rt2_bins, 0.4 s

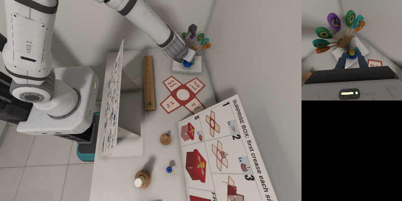R 655 217 118, 42 49 -76, 76 -65 0, 35. Camera 504 -273 636, -6 44 -90, 100 -1 -7

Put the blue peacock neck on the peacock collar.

0 106 67 130 124 128 163 174
